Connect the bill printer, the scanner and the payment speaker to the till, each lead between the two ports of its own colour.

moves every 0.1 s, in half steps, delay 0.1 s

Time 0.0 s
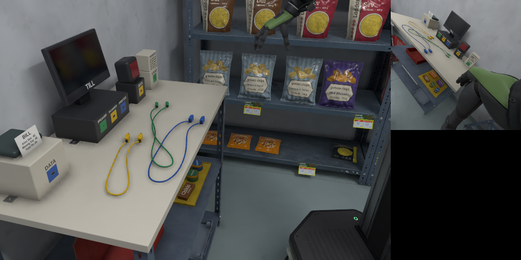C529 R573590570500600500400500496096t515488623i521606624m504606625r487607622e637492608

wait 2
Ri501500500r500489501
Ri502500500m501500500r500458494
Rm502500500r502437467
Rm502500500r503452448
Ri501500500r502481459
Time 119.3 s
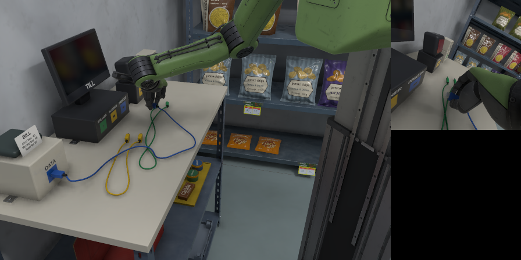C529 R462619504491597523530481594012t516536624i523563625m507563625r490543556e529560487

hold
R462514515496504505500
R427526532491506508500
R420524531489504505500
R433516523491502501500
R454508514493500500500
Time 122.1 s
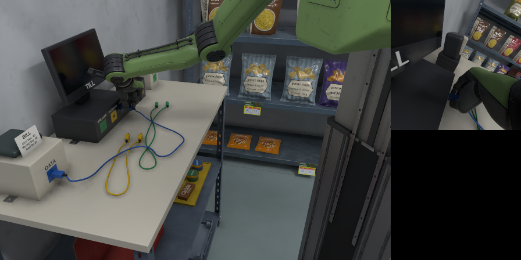C529 R440624512488598512534492594012t516536624i523563625m507563625r490543556e510560478

R488498501
hold
hold
Rt506532484i498481492m498485494
R486498500498500501500t507538479i497478491m498482492
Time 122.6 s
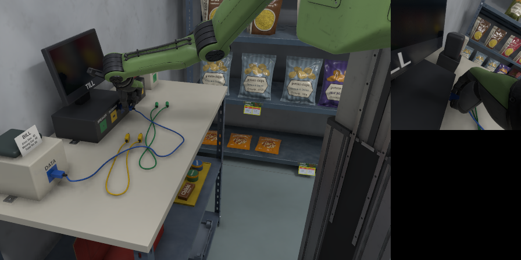C529 R440624512488599512533493594012t515536624i523563625m507563625r490543556e509560477

R480498499t508539478i497477490m499481491
R477498498497498502500t509539477
R477498498
R474496498t507540477i496480492m498480490
R474496498
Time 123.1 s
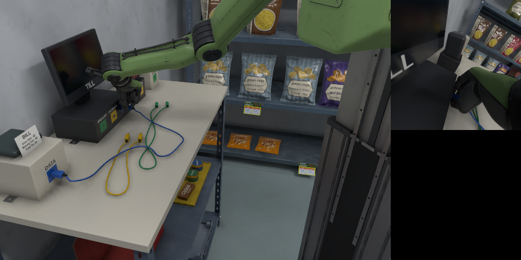C529 R439625512489599510534494594011t513537623i526562625m507564625r490543556e507559476

R472496497498496504500
R472496497
hold
R473498496
hold
R473498496499496506500
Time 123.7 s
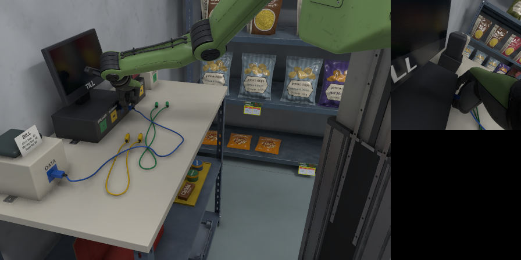C529 R438624512489599510534495594011t510538623i524563625m503565625r490543556e506559476

hold
hold
R471496496
R470496494
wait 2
R467496493
R464496493497496507500
hold
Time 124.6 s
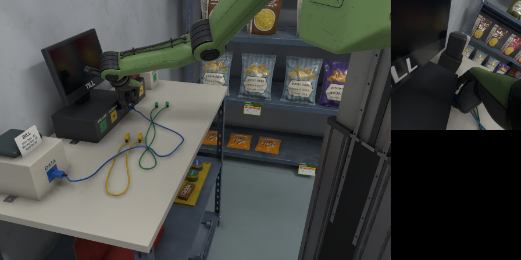C529 R438624512489599509535495594011t510539623i524564625m502566625r490543556e505559475

hold
R464494493
R463494491
hold
R463494491
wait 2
R460494491497492507500
R457494490
hold
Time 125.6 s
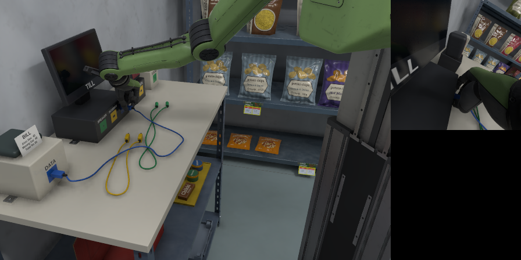C529 R438624512489599509535495594011t510540622i524565625m502567625r490543556e504559475

hold
R457494490
R456494488
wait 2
R456494488
R454494485
hold
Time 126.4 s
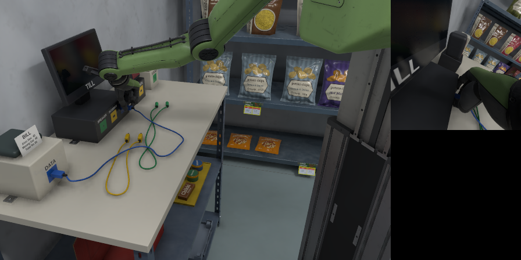C529 R438624511489599508535496594011t510540622i524566625m502567625r490543556e504559475

R455494487498492508500
hold
hold
R474494493502494506500
R493496500506494506500
R502496503507494503500
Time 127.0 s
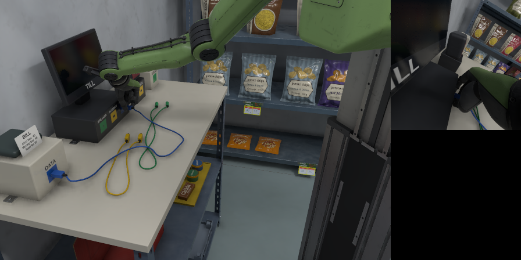C529 R438624511489599509535495594011t511541622i524566626m502567625r490543556e505559475

R508496504506496501500
R507496503504498502500
R505496504
hold
hold
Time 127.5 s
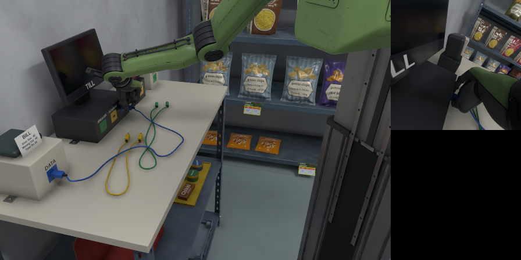C529 R439624512487598513533492594011t512538623i526564625m503565625r490543556e509560477

hold
R502498499t508539476i495480492m502479490 B500500500
hold
hold
R500498500
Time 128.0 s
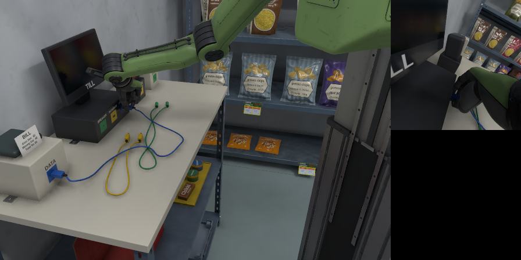C529 R439624512487598512533492594011t512538623i525564625m507565625r490543556e509560478

hold
R502498499
hold
hold
Rt508534481i496483494m498481492
Rt503515494i498493498m499492497
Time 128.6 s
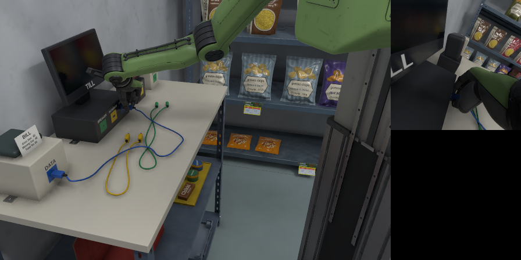C529 R439624512487598512533492594011t512539623i525564625m507566625r490543556e509560478

Rt500499500i500501500m501500500
Rt500498500i501502500m501502500
Rt500498500i501503500m501503500
R499500498t500498500m500503500
Ri500501500
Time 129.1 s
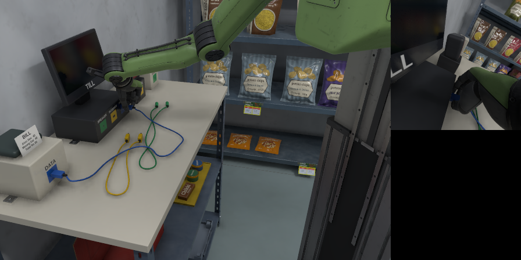C529 R439624512487598513533492594017t512535623i525566626m507568626r490543556e509560478

Ri500498500m500499500
Rm500496500
R503500501
R506500501
R507500500
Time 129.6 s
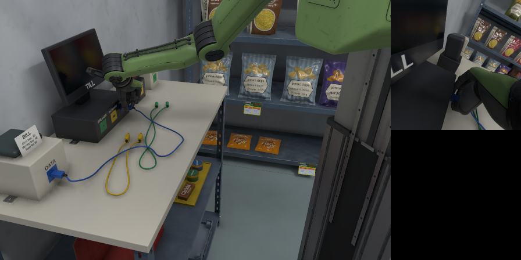C529 R439624512487598513533492594017t512534623i526566626m507567626r490543556e509560478

R508500497502500499500
hold
R502500499
hold
hold
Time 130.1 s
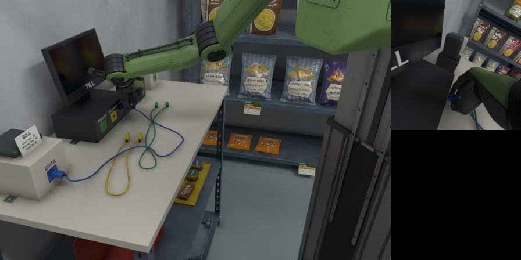C529 R441624512488598513533491594017t512534623i525565626m507566626r490543556e510560478

R500500500t501499500i499499500m499498500r500499502
Rt503502501i498494500m499494500r500497511
Rr500497510
Rt502498501i499496500m500498500
Rt503518494i498492497m500492496r500501500
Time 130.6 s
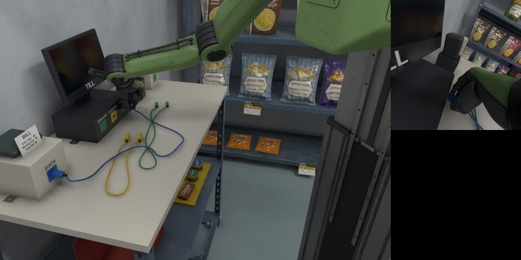C529 R441624512488598513533491594015t513532625i524562626m506563626r490540564e510560478

Rt505534484i497484494m499485492r500500497
Rt507543475i497479490m499480488r500500497
Rt507541476r500500497
Rt507541476i496478490m497477488r500500497
R494498499t507540478
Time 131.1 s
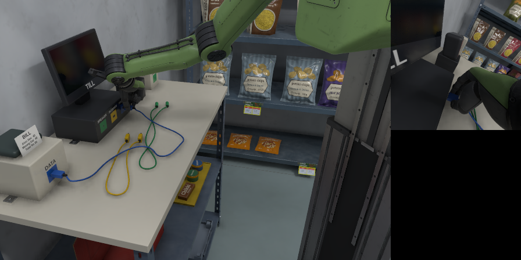C529 R441624512488598513533491594011t513536623i526561625m511563625r490541562e510560478

R496498498500500500500r500501497
hold
R499498498
Rt509541476r500501498
hold
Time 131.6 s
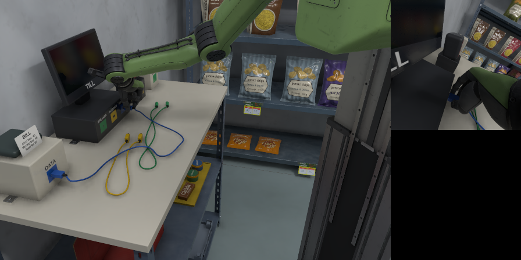C529 R441624512488598513533491594011t512535624i525561625m505562625r490542558e510560478

hold
R496498498t510543474i495476489m500476487r500501499
R495498496498500501500t510545471i494475488m500475486
Ri497474488
hold
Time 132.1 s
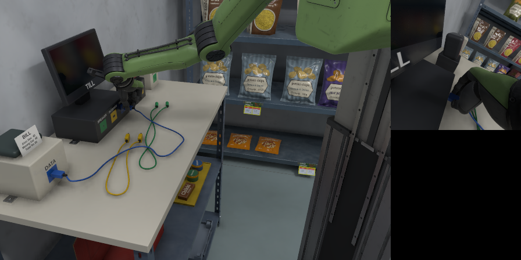C529 R441624512488598513534492594011t512536623i524561625m507562625r490543556e510560478

hold
R492500496
hold
R491498497
hold
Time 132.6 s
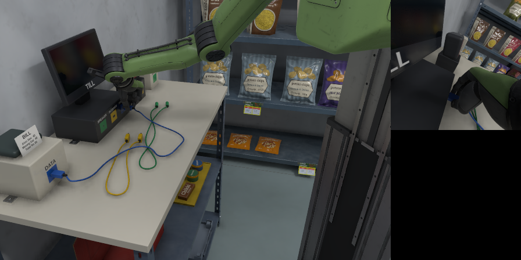C529 R441624512488598513534492594011t513536623i524562625m507562625r490543556e509560478

hold
R489500495
R487500494498498501500
hold
hold
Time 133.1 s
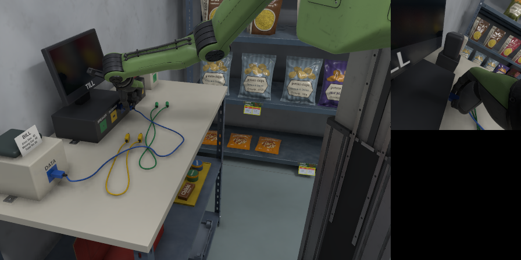C529 R440624512489599512534492594011t512536623i523562626m507562625r490543556e509560477

R484498494
R482498495
hold
hold
R481500493498496504500
R478498493
